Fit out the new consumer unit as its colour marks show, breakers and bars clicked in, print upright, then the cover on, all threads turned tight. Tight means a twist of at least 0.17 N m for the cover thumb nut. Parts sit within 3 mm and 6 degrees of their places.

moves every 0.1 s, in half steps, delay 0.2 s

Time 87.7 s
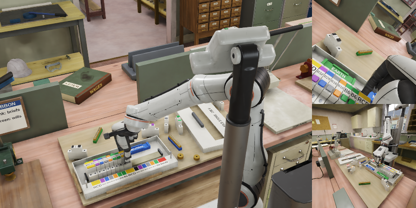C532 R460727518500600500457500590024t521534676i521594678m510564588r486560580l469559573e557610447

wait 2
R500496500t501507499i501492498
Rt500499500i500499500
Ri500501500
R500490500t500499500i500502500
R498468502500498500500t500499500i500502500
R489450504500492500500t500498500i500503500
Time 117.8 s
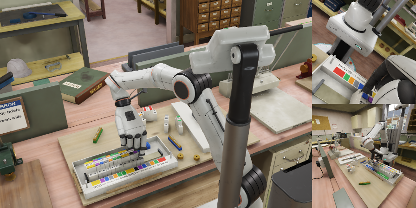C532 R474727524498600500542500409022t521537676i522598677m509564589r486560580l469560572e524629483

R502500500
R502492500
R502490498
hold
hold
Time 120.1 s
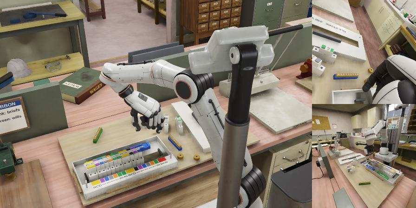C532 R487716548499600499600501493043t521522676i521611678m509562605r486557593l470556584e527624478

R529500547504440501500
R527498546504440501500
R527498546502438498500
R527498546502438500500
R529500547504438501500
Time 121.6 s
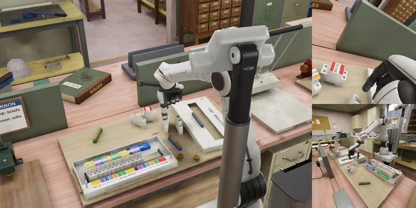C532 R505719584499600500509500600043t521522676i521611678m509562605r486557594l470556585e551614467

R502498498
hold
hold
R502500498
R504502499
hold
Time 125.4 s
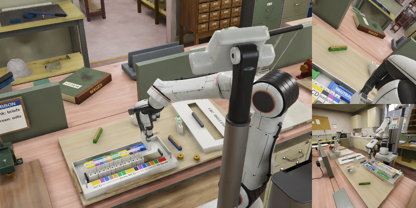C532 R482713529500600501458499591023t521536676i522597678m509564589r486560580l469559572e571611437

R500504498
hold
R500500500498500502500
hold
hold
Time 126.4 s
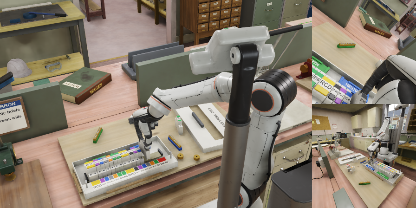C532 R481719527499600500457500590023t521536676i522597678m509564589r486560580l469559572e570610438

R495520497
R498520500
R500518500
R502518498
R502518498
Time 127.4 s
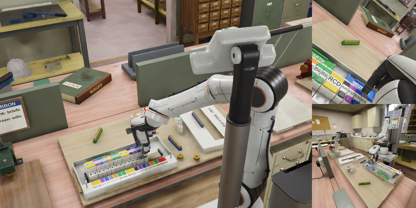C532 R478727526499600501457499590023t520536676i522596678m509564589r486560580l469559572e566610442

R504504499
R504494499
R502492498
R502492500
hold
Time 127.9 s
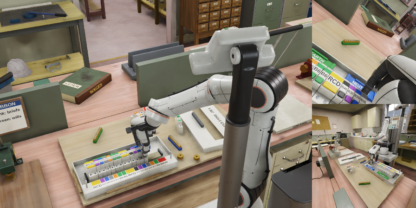C532 R479726526500600501457499590023t521537676i522597678m509564589r486560580l469559572e566610441

hold
R502496500t501510498i501489498r499501500
Rt500503499i500496499r500501500
Rt500499500i500501500r500499500
R502490500t500499500i500502500r500499500
R502468502t500499500i500502500
R500450512500498500500t500498500i500502500
R497456544500488500500t500494500i500505500m500499502r500500502l500499502
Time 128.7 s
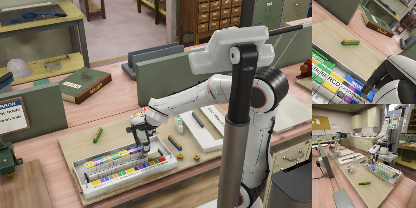C532 R479725526500600501457499590026t521534677i522599678m509564589r486560580l469559572e568610440

R492472578498480500500t500489500i500511500m500499508r500497504
R491486594498478500500t500490500m500497511r500498508l501497507
R490494596500478500500t500493500m499498511l501498505
R493498594502478500500m499499508r500500505l502497505
R493498594502476502500r500500503l501498504
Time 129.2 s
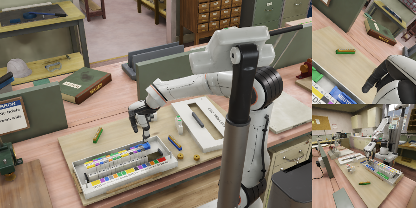C532 R477716543500600500444501583041t521524677i522610678m509562598r486557586l469557577e559610448

R492500598502476502500m500501503r500500503
R490502608502474502500r500500503l500500503
R488502616502472502500r500500503
R490504616502472502500r500500503l500501502
R491508602502476502500
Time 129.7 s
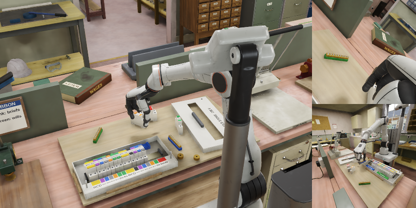C532 R473716570500600499426501567043t521522677i522610678m509562605r486557591l470554582e548616472

R493512574502482502500l500501501
R495514544504490503500
R500508520504496503500
R501502504
R500498498502500500500
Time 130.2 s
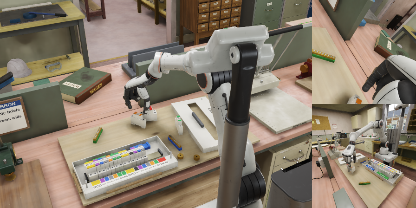C532 R471719592500600500416500554043t521522677i522610678m509562605r486557594l469556584e543624489

hold
hold
R500514498t500504500i499497500
R500530498t500506500i499495500
R500538498498500500500i500495500
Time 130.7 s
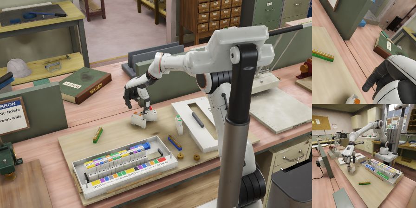C532 R471719592500600501415499553043t521522677i522610678m509562605r486557594l469556584e543624489

R500530498t500505500i500494500
R502520498t500504500i500494500
R502508498t500504500i500494500
Rt500504500i500494500
Rt500504500i500494500
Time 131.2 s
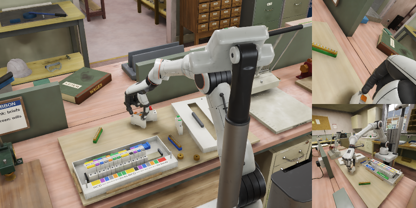C532 R471727592500600500415500553031t521530677i521602678m509562605r486557594l469556584e542626491

Rt500504500i500494500
Rt500504500i500494500
Rt500502499i500497499
Rt501507499i501492498m500500498r500500498l501500498
Rt501513497i501487496m500499495r500500496l501501496
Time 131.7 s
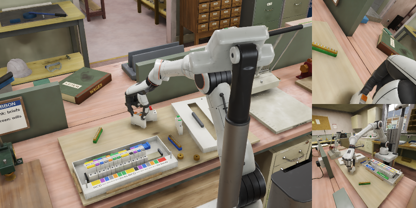C532 R471727592500600500415500553024t521533677i522596679m509562605r486557594l469556584e542626491

Rt501515497i501485496r500500496
Rt501516497m500500495r500500496l501501496
Rm500500495r500500496l501501497
Ri502486497r500500496l501501497
Rm500500496r500501496l500501497
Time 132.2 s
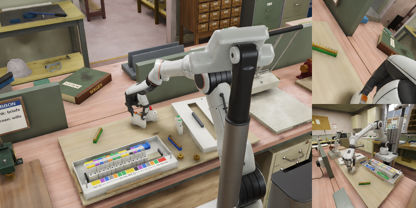C532 R471727592500600500415500553023t521534677i521595678m509562598r486557588l470557579e542626491

Rm500500496r500501496l500501497
hold
R500482498500502500500i502485496m500500496r499501496l500501497
R500454498500504500500
R504430491502514500500m500501497r499501497
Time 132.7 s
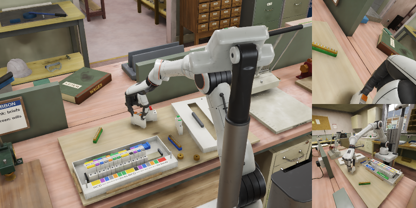C532 R471727592500600500415500553022t521535677i521595678m509562593r486558583l470558575e542626491

R506424479500532500500
R508430471500544500500m500502498r500502499l500500499
R508450471500546498500
R506468471500546498500
R506478473500546498500
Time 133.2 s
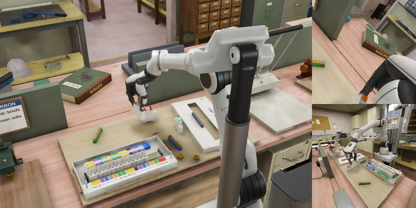C532 R472709587499600500435499576023t521535677i521595678m509564589r486560580l469559572e545618477

R508482473500544498500
R508486471500544498500
R506490469498546498500
R506492469498550498500
R509496467501556496500
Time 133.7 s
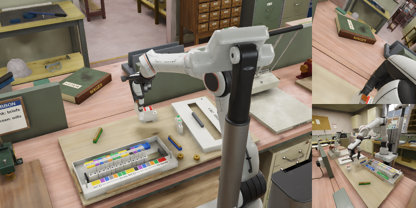C532 R474705579498600500473500596023t521535677i521595678m509564589r486560580l469559572e546615467

R510496463501560496500
R510498463501562496500
R510500461498562498500
R510502461498562498500
R510500461498562498500
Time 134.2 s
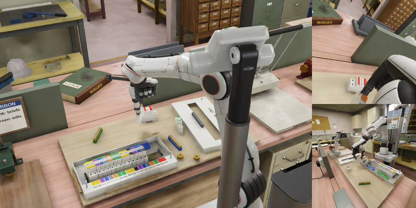C532 R476704570498600501527500596023t521535677i521595678m509564589r486560580l469559572e543615465

R510500463497562495500
R510502461496562497500
R510502461496562497500t500515497r499501499
R510502461496564497500
R510502461496562497500
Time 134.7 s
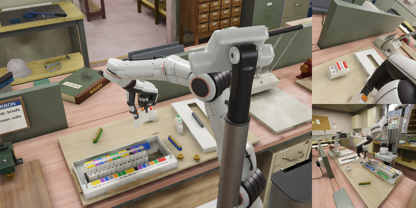C532 R478704561499600501572500570023t521535677i521595678m509564589r486560580l469559572e536617467

R510502461496562497500
R510502461496562499500
R510502461498562500500
R512502462498564500500
R512502462496562499500
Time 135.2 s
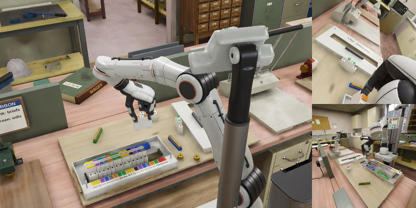C532 R480704551499600501598500518023t520535677i521595678m509564589r485561579l469559572e528623473

R512504462496562499500
R512504462496562499500
R512506462496564501500
R512510462498564502500
R512514462498562502500
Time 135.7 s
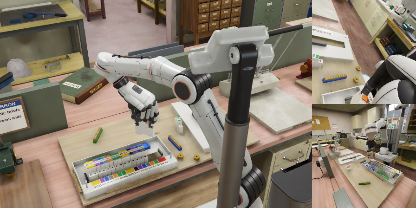C532 R482705540500600501589501455023t520535677i521595678m509564589r485561579l469559572e525627480

R512520462498562502500
R512528464498558502500
R510540463496554501500
R508550473498540502500
R505548485498524502500
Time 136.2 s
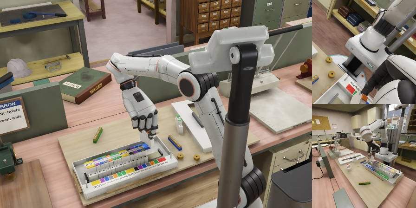C532 R485712531501600501553501415023t520535677i521595678m509564589r485561579l469559572e530625481

R504528493
R505508497499504504500
hold
hold
R497508495
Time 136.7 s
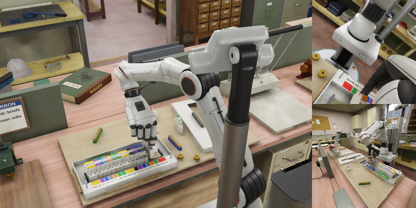C532 R485718529500600501542501409023t520535677i521595678m509564589r485561579l469559572e531625482

R491516492500498502500
R491520492
R496520497
R498520498
R500516498
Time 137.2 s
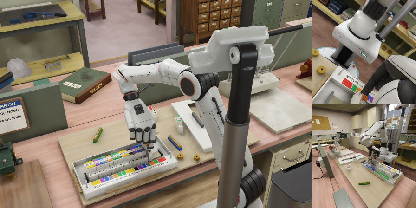C532 R483722528499600500543501410023t520535677i521595678m509564589r485561579l469559572e530625482

R500514498
R502514498
R502518498
R504524499
R504526499
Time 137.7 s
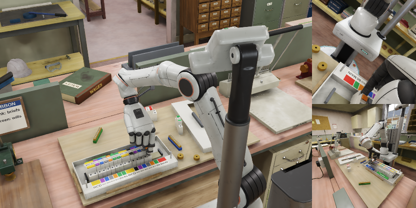C532 R483727528499600501543501410023t520535676i521595678m509564589r485561579l469559572e529626483

R502528498
R502518500
R502506500
R502496500
R502490500
R502490498
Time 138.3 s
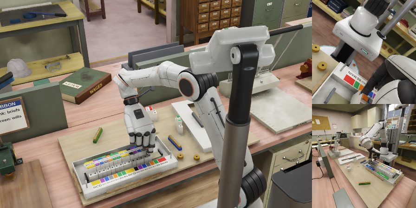C532 R483726528499600500543501410023t520535676i521595677m509564589r485561579l469559572e529626483

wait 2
R502494498t502511498i502488498
Rt501504499i501496499
Rt500499500i500501500
R504488501i500502500
R504468501502496500500t500499500i500502500
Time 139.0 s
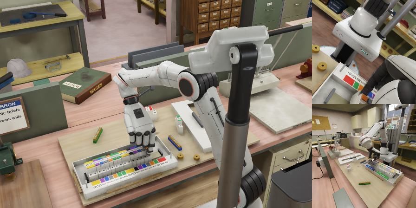C532 R483726528499600500543501410025t521533677i521596678m509564589r485561579l469559572e529626483

R507454506502490500500t500498500i500502500
R515460517500472500500t500495500i500505500m500499503r500499502l500499502
R522478531498454498500t500490500i500511500m500499508
R525490536498444498500t500490500i500511500m500499508r500497509l501497507
R527494536500440498500t501493500i500508500m500500509r500498506l501498505
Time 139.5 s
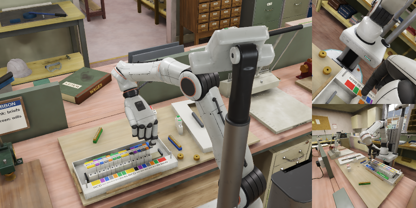C532 R485717531498600500560501420033t521528677i521603678m509563592r485560581l468558573e529625481

R529496537500440498500m500500508l501498508
R531496537500440498500m500499507r500500503
R529498537502440498500m500499505l501499505
R527498536502440498500r500500503l501500503
R527500536502440498500r500500503
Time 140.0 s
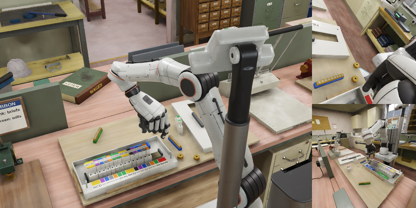C532 R492716541498600499591501459043t522521677i521610678m509562604r486558588l469555582e529624479

R529500539502440498500t500501500r500500503
R529500537502440498500r500500503
R529500537502440498500r500499502
R529498537502440500500
R529498537502440500500
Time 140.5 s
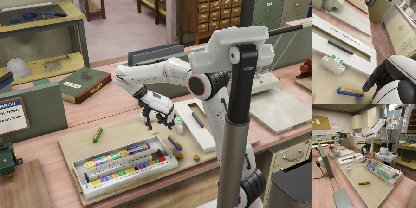C532 R499716551499600499599501514043t522522677i521610678m509562605r486558593l469555585e535619473

R529500537502440500500
R529500537502440500500
R527500536502440500500
R527500536504440501500
R529500537504440501500
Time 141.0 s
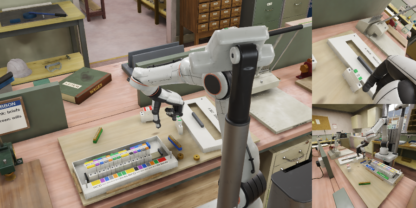C532 R506716561499600498577502564043t522522677i521610678m509562605r486557594l470556585e545614464

R529500537504440501500
R529500537502440500500
R529502537502442502500
R526502532504448503500
R525502530504450503500
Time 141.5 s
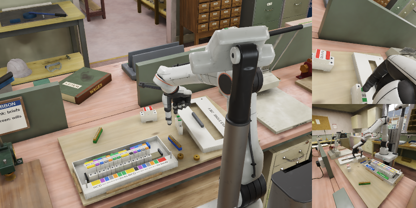C532 R514717573500600498525502597043t522522677i521610678m509562605r486557594l470556585e556611457

R523504527502454502500
R519506526502462502500
R516508522504470503500
R513508515504478503500
R509508508502486502500
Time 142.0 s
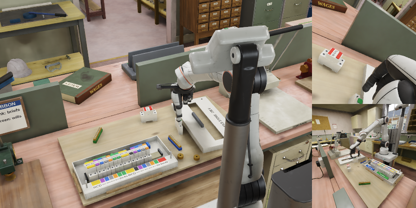C532 R519718580500600499486501599043t522522677i521610678m509562605r486557594l470556585e558611459

hold
hold
hold
R503514496502502500500t499506500i500495500
R505528497502504498500
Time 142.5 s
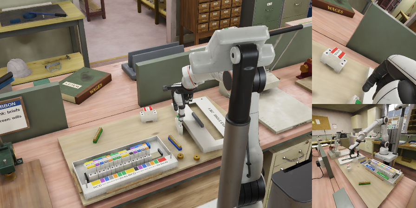C532 R520719581499600499479500598043t522522677i521610678m509562605r486557594l470556585e558611460

R505534497t500506500i500495500
R502528498t500505500i500495500
R500518498t500505500i500495500
R500510498t500505500i500495500
Rt500505500i500495500
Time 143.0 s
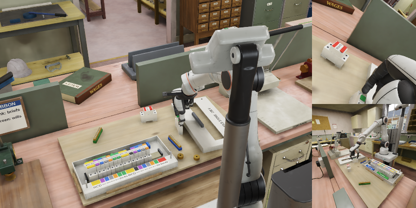C532 R520727581500600500481500598031t521530677i521603678m509562605r486557594l470556585e557612463

Rt500505500i500495500
Rt500505500i500495500
Rt500501500i500498500
Rt501505499i501494499m499500499r500500499l501500499
Rt501511497i501489497m500500496r500500496l501500496
R500494498t502515496i502485496m500499495
R500472498500502500500t501515496m500500495r500500496l501501496
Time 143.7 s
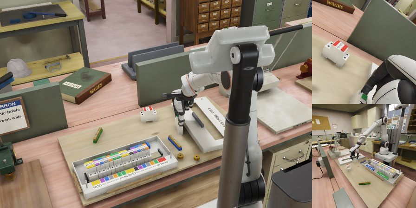C532 R520727581500600500481500598023t521535677i522598678m509562605r486557594l470555584e557612463

R499446496500506500500t501515497i502485497m500500495r500500496l501501496
R493428486500518500500m500500495r500501496
R486426479500532500500m500500496r500501496l500501497
R483438472500544500500m500500496r500501496l500501497
R482454470500552500500m500500496r500501496l500501497
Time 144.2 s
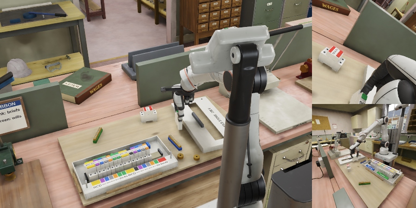C532 R520718580500600500487500599021t521536676i522597678m509561597r486557587l470557578e558611458

R480466467498556498500m500500496r500501496l500501497
R478474467498558498500
R477484465498560498500m500502498r499502498l500501498
R477490463498560498500
R477494463498560498500
